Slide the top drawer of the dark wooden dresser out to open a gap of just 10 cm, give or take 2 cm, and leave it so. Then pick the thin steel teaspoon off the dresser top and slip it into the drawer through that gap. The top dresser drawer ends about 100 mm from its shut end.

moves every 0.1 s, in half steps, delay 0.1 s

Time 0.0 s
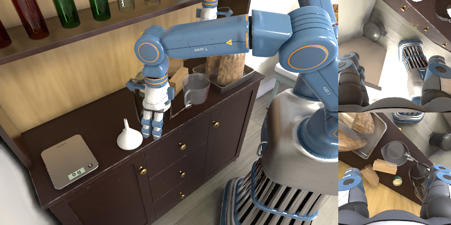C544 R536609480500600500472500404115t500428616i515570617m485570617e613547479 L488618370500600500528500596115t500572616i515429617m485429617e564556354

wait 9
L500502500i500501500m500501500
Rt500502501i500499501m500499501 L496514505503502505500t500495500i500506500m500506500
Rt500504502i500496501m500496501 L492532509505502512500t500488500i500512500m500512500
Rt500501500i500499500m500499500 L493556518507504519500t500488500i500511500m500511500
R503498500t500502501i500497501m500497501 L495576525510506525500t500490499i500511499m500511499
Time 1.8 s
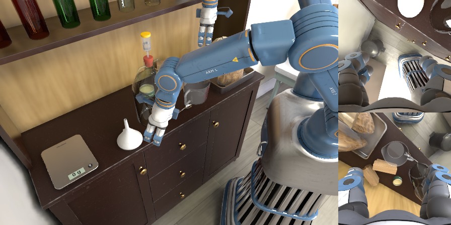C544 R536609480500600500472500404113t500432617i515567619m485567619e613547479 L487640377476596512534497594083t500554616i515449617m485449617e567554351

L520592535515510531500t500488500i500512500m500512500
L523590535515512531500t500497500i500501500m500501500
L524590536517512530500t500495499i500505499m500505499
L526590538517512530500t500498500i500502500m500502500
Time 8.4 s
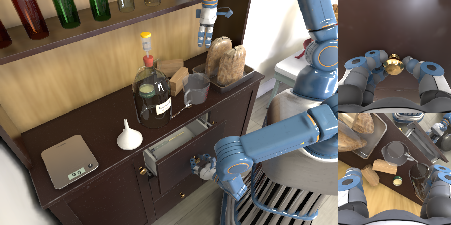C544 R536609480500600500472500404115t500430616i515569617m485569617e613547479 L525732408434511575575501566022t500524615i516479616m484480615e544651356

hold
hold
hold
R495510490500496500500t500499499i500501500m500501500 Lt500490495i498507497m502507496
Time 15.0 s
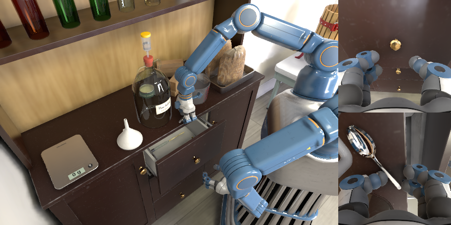C544 R511690442500600500546500411023t500477607i515523609m485523609e568589467 L540730390434511574575500566050t500537615i515465617m485465617e547652344

R504498501500490500500t500501500i500499500m500499500
R502498501500494500500t500497502i500501501m500501501
hold
Rt500498501
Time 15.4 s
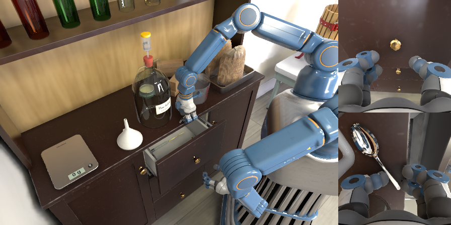C544 R512690442500600500552500415020t500479607i515521609m485521609e568589468 L540730390434511574575500566050t500537615i515465617m485465617e547652344

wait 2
R502500501
R502504501
R500506500
R500506500
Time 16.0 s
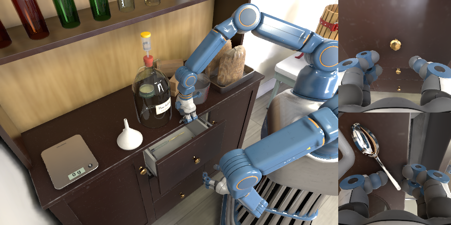C544 R512690442500600500552500415022t500477608i515521609m485521609e568589468 L540730390434511574575500566050t500537615i515465617m485465617e547652344

Rt500505500i500496500m500496500
R501502498
Ri500496500m500496500
Rt500504500i500495500m500495500
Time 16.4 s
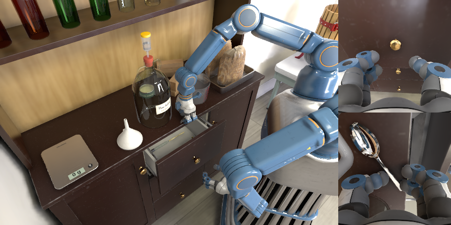C544 R512691443500600500552500415017t500480607i515519609m485519609e568590467 L540730390434511574575500566050t500537616i515465617m485465617e547652344

Rt500504500
R503504500t500499500i500495500m500496500
Ri500494502m500495502
Ri500494503m500495503
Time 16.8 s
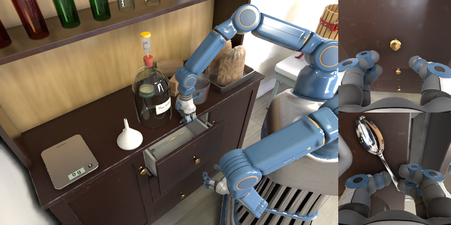C544 R512691442500600500552500415010t500483607i515515609m485515609e568590467 L540730390434511574575500566050t500537615i515465617m485465617e547652344

R500506503i500493501m500495503
Rm500494501
R500506503i500496499
R500506503i500501500m500501501
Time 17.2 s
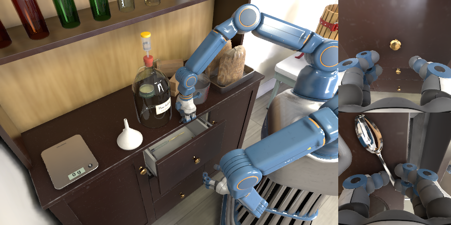C544 R512690442500600500552500415006t500480608i515509611m484509610e568589467 L540730390434511574575500566050t500537615i515465617m485465617e547652344

Rt500502499i500501500m500502500
hold
hold
R502504501500500500500
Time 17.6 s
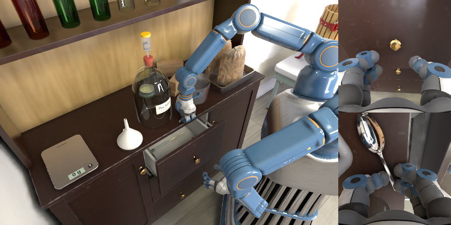C544 R512691442500600500552500415006t500480607i515508611m484509609e568590467 L540730390434511574575500566050t500537615i515465617m485465617e547652344

hold
hold
R498504493500504500500
R493504486500508500500
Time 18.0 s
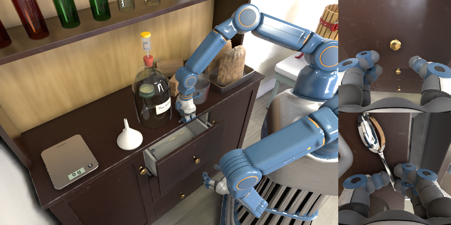C544 R512691442500600500552500415005t500481607i515508611m484509609e568589468 L540730390434511574575500566050t500537615i515465617m485465617e547652344

R488504480501510498500
R488502477501512498500
R488502480500512500500
R490502484500510500500
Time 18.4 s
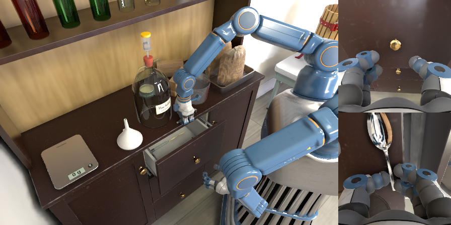C544 R510691439500600500546500411005t500481607i516508610m484509609e567591464 L540730390434511574575500566050t500537615i515465617m485465617e547652344

R493500489
hold
hold
hold
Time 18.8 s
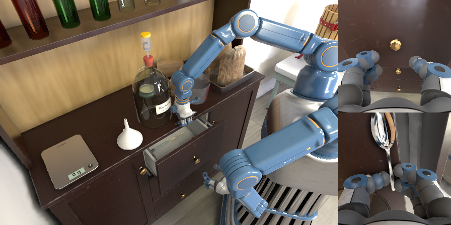C544 R508691437500600500542500409004t500481607i516507610m484510610e566592462 L540730390434511574575500566050t500537615i515465617m485465617e547652344

Ri500502501m500501500
Rt500498501i500507501m500505501
Rt500497501i500508499m500510500
Rt500496501i500512500m500511501
Rt500496501i500510499m500508500
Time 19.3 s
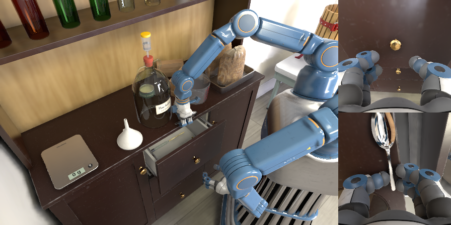C544 R508691436500600500542500409010t500480607i516512610m484515610e566592462 L540730390434511574575500566050t500537615i515465617m485465617e547652344

Rt500496501
hold
Rt500497501
R503500503500498500500
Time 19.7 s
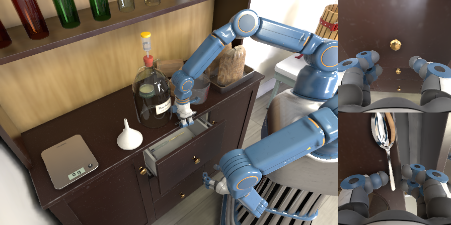C544 R508691436500600500542500409020t500478607i516520609m484521610e566592462 L540730390434511574575500566050t500537615i515465617m485465617e547652344

R506496508499494502500
R511494515499490502500t500498501
R516494521500484500500t500500501
R516498524500480500500t500501500
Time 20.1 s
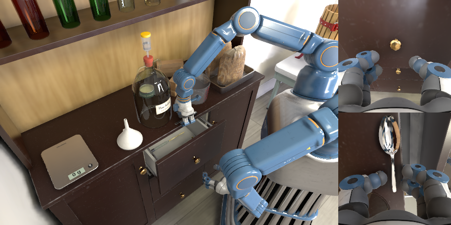C544 R510690439499600500547500412022t500476608i516521609m484521610e567590464 L540730390434511574575500566050t500537615i515465617m485465617e547652344

R514500520500482500500
R510500513500488500500
R505500507
hold
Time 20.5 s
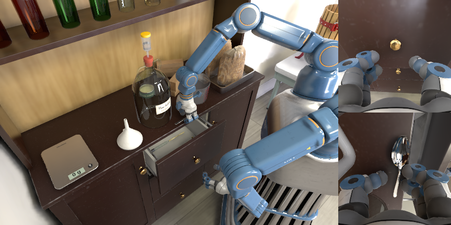C544 R512690443500600500557500418022t500477608i516521609m484521610e569589468 L540730390434511574575500566050t500537615i515465617m485465617e547652344

Rt500501500
hold
R501502498
R501504498
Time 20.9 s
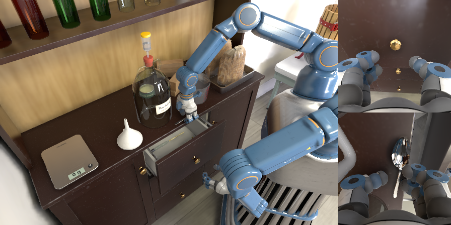C544 R513690443500600500557500418021t500477608i516521609m484521610e569589468 L540730390434511574575500566050t500537615i515465617m485465617e547652344

R500506500
R500506500
Rt500505500i500495500m500494499
hold
hold
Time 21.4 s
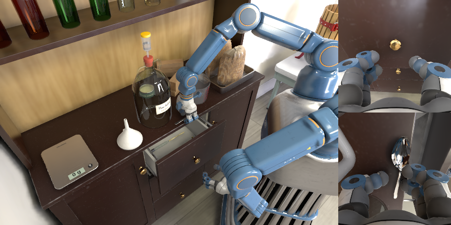C544 R512691443499600500557501418019t500479607i516520609m484520610e569589468 L540730390434511574575500566050t500537615i515465617m485465617e547652344

Rt500504501i500495500m500495500
Rt500504501i500495501m500495502
Rt500504501i500494502m500494503
Rt500504500i500493502m500493501
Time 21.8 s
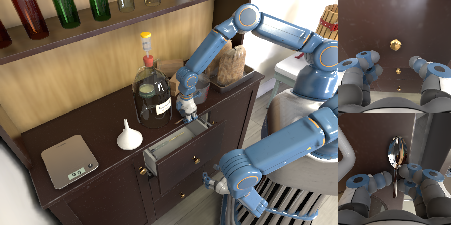C544 R512691443499600500557501418007t500485607i516515610m484514610e569589468 L540730390434511574575500566050t500537615i515465617m485465617e547652344

Rt500505500i500493500m500494500
Rt500501499i500499499m500499499
R500508503t500502498i500500498m500499498
hold
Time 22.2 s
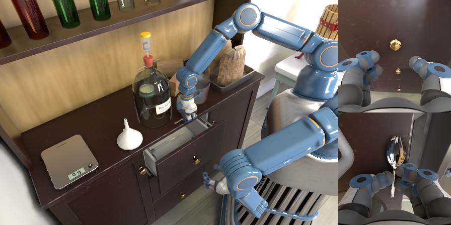C544 R512690442499600500557500418001t500487609i516510612m485510612e569589468 L540730390434511574575500566050t500537615i515465617m485465617e547652344

R502504501t500501499m500499499
hold
hold
R502494501
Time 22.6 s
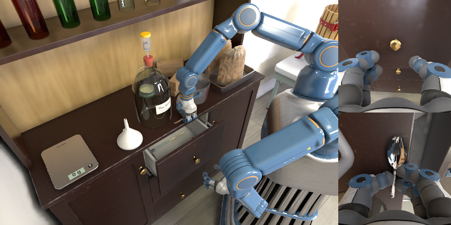C544 R512691443499600500557500418001t500487608i515511610m485511611e569589468 L540730390434511574575500566050t500537615i515465617m485465617e547652344

R502488501
R503482497
R505476494
R508472491
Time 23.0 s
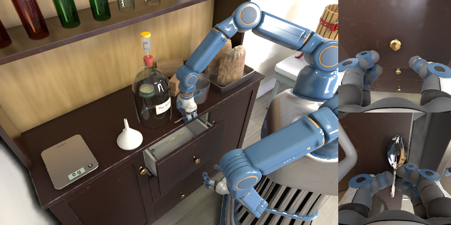C544 R513689442500600500557500418002t500487608i515511610m485511611e569588468 L539730390434511574575500566050t500537615i515465617m485465617e547652344

R510474488
R507482492
hold
hold
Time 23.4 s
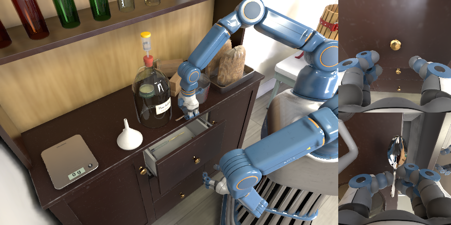C544 R514684441499600500557500418002t500487608i515511610m485511611e571584468 L540730390434511574575500566050t500537615i515465617m485465617e547652344

hold
R503496497498506499500 Li500499500m500499500
R505492494496512499500
R505490491494522498500
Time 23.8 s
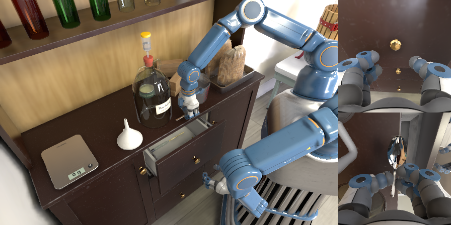C544 R515683440500600499554499416002t500487608i515511610m485511611e571583468 L540730390434511574575500566050t500537615i515464617m485465617e547652344

R508488491491530495500
R508486491490532494500
R508486491488534495500
R508488491488534495500
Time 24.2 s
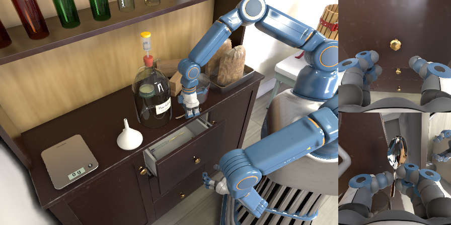C544 R516680438502600492534491406002t500487608i515511610m485511611e572582469 L540730390434511574575500566050t500537615i515464617m485464617e547652344

R509490492490534494500 L500498500t500498500i500502500m500502500
R508490494490534494500 L497492500499504504500t500492500i500508500m500508500
R507492492488534495500 L494482500497510510500t500496500i500502500m500502500
R507492492488534495500 L490468502494516516500t500494499i500506499m500505499
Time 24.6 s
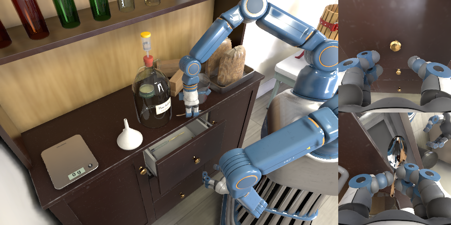C544 R518678436503598483508482402002t500487608i515511610m485511611e574580471 L539729390435510576576503565044t500534616i515467617m485467617e546652344

R508492494490534494500 L486458504495522522500t500497500i500503500m500503500e486464498
R508494494490534494500 L483452504493526523500t500496500i500504500m500504500e486456488
R507496492488534495500 L480450504492526525500t500497501i500504501m500503501
R505494494488534495500 L478448507494526526500i500504500m500504500
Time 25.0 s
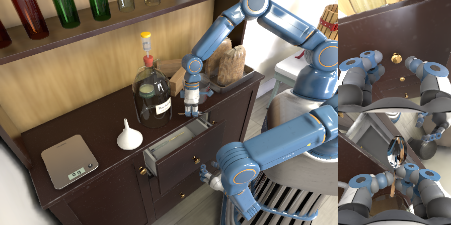C544 R519677435502596474481474405002t500487608i515511610m485511611e575579474 L535719391448505585584519550036t500529615i515471617m485471617e543644343

R507494495488534495500 L478446510494526526500t500496499i500503499m500503499
R507496495487534494500 L478446510492526528500t500490496i500508497m500508497
R507496495487534494500 L478446510492526528500t500499500i500501500m500501500
R504496495490534494500 L477446512494526526500t500497499i500503500m500503500
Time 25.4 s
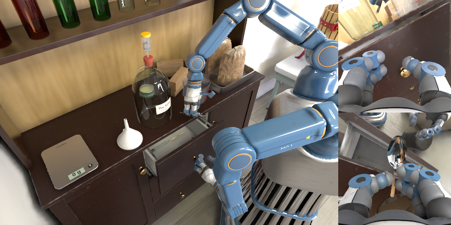C544 R520676434497594465456467417002t500487608i515511610m485511611e577577477 L531707393466501594587539531025t500523614i515476616m485476616e539632347

R504498495490534494500 L477448512494524526500t500504502i500498502m500498502
R507498495488534495500 L477450512495524527500i500499501m500499501
R507498495487534494500 L478452513495526527500
R505498497487534494500 L479454516494526526500
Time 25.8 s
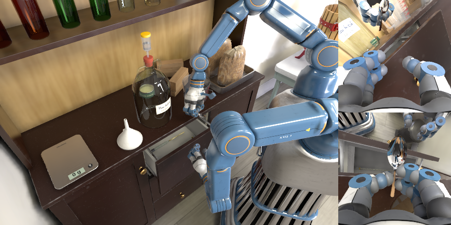C544 R521676433491590458434463435002t500487608i515511610m485511611e579576479 L525696395484500599581558513028t500526616i515475617m485475617e537620351

R505498497488534495500 L479456516494524526500
R505498497490534494500 L480458514494524526500e500462531
R504500495488534492500 L483460514494526526500
R504502495487534494500 L483462517494526526500
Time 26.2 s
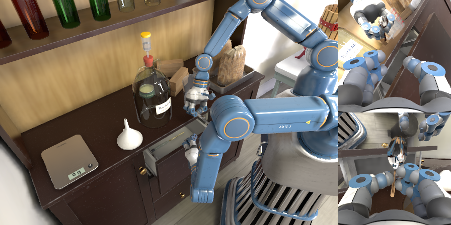C544 R522676432484587453417462458002t500487608i515511610m485511611e581575482 L520686399504505600568573494029t500527616i515475617m485475617e537611357

R505500497488534495500 L483464517495524527500
R505500497490534494500 L484468515494524529500
R504500495488532492500 L487470515494524526500
R504502495487532494500i501499500m499498498 L487472515494524526500
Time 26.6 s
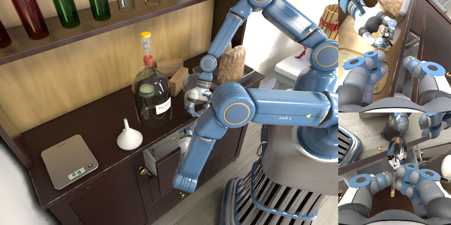C544 R523676431475584451408464485002t500487608i515511610m485511611e583574484 L517679402521512597548585479029t500527616i515475617m485475617e538604363

R504504498487534494500 L489476516492524528500
R504504498488534492500 L491480516494524529500
R504504495488534492500 L491480516495524527500
R504504495488534492500 L491482516494524526500
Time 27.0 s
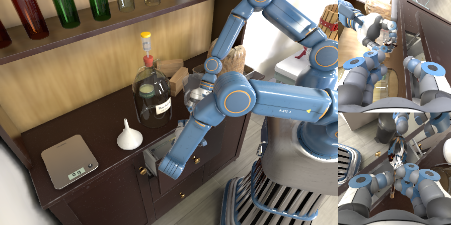C544 R524677430467580451406469513002t500487608i516512611m484511610e584575487 L514674406535523591524591467029t500527616i515475617m485475617e539599368

R504504498490534494500 L493486515492524528500
R503506500490534494500 L494490516492524528500
R503508497487534494500 L497492516494524526500
R503510497487534494500 L498494514495524527500
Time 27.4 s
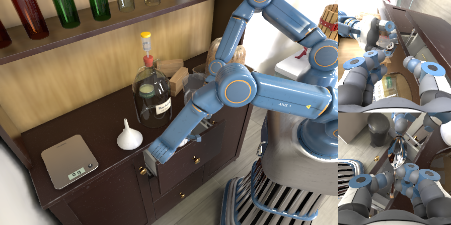C544 R524678430458578454411476540002t500487608i516512611m484511610e585577489 L512671410545536582498592460029t500527616i515475617m485475617e540595373

R503510500488532492500 L497494516494524529500
R501512498490532494500 L500498516492524528500
R501516498490530494500i501498499m500499500 L501500514492524528500
R498520499492522493500 L501502514492522528500
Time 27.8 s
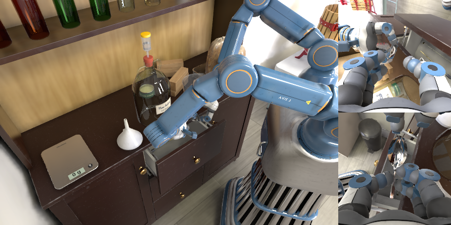C544 R525681429451577458423485562002t500487608i516512611m484511610e584582493 L512670413550550570471586459029t500527616i515475617m485475617e542592379

R496520502495514496500 L502504513494520526500
R497512500498508499500 L504504511494516519500
Rm500498499 L502504507497512513500
hold
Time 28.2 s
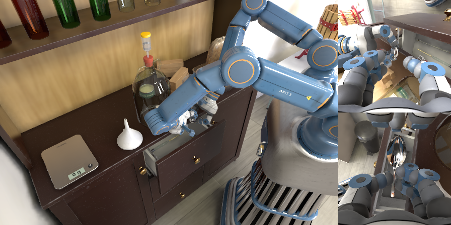C544 R524685430449577461430489570002t500487608i516511611m484511611e583586494 L512671416550563560450577461029t500527616i515475617m485475617e545588385

hold
hold
L511510509t500499500i500501500m500501500
L518520518499500502500t500496499i500503499m500503499
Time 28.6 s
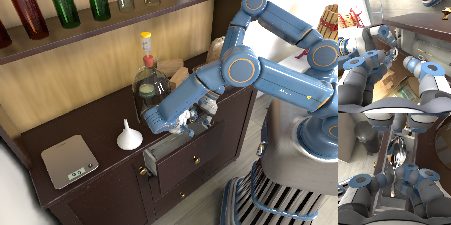C544 R524685430449577461430489570002t500487608i516511611m484511611e583586494 L512672416550563560449577461029t500527616i515475617m485475617e545588385

L520524523t500498500i500502500m500502500
L519522521t500497499i500503499m500502499
L514516515t500499500i500501500m500501500
L509510511t500496500i500504500m500504500
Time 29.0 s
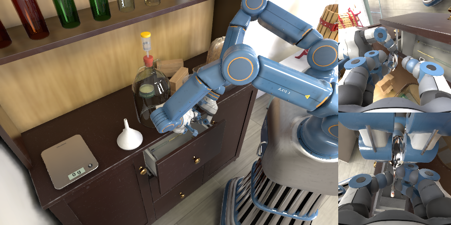C544 R524685430449577461429489570002t500487608i516511611m485511611e583586494 L516677421549564559449576461024t500524615i515477617m485477617e546589388

L505506507
L503502503
Lt500497499i500502499
Lt500494497i500505498m500504498
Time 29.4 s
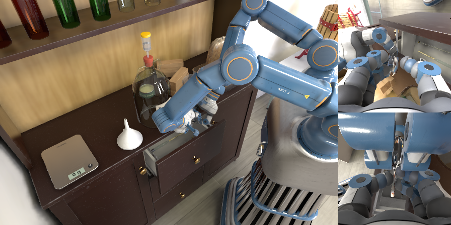C544 R524685430449577461429489570002t500487608i516511611m485511611e583586494 L517678422549564559449576461018t500520615i515480617m485480617e546589389

Lt500496500i500504500m500504500
Li500503501
Lt500498502i500503501
Lt500503501i500504501m500504501
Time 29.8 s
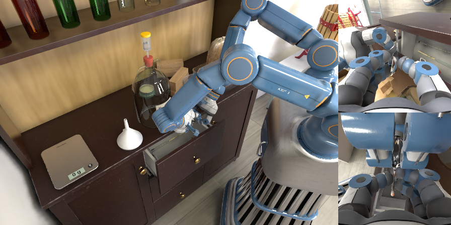C544 R524685430449577461429489570002t500487608i516511611m485511611e583586494 L517678422549564559449576461011t500517615i515484617m485483617e546589389

Li500506503
Li500507502m500506503
Li500508500m500507502
Lm500508500
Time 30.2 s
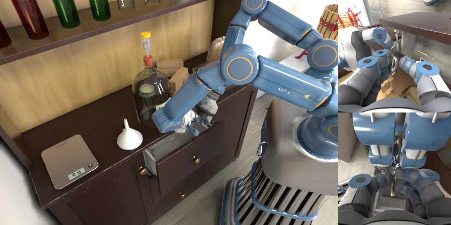C544 R524685430449577461429489570001t500487608i516511611m484511611e583586494 L517678422549564559449576461010t500520616i515488621m485487620e546589389

hold
Lt500495497m500504497
Lt500490495i500506496m500505496
hold
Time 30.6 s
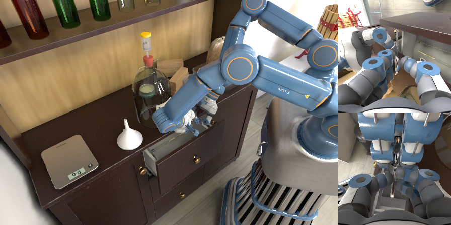C544 R524685430449577461430489570001t500487608i515511611m484511611e583586494 L517678422549564560449576461006t500520616i515491620m484491620e546589389

R503498500i500498498 Lt500491496i500507496m501507496
Ri500498499 Lt500494497i499506497
Rt500500501i500499501m501500502 Lt500495498
Rt500504501i500495500m501496500 Lm500509495
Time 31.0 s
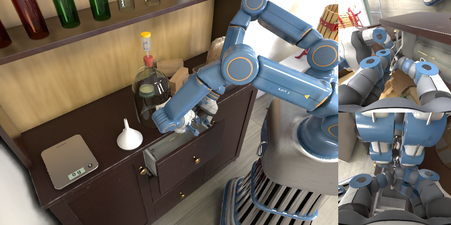C544 R524685430449577461429489570000t500488607i515511611m484509611e583586494 L517678422549564559449576461004t500517614i516491620m485489620e546589389

Rt500502500i500499500m501500500
Rt500501499i501498499m500499500
Rt500498499i501500499m500501500
Rt500495500i501504499m500505499
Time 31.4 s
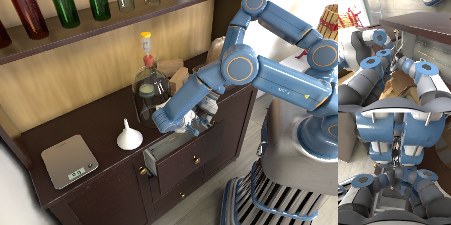C544 R524685430449577461430489570000t500490607i514510612m485508611e583586494 L517678422549564559449576461004t500517615i516491620m485489620e546589389

Rt500492501i501507499m500508499
Ri501508500m500510500
Ri501507499m500506499
Ri501505498
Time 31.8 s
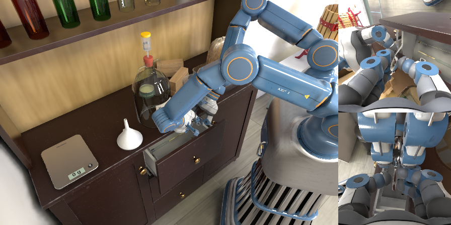C544 R524685430449577461429489570010t500483608i515516611m485515610e583586494 L517678422549564559449576461004t500517615i516491620m484490620e546589389

Ri500502499 Li498508496m501508496
Rt500499500m500501500
R505492504t500494500i500505500m500506500
R512482510t500492500i500507500m500509500
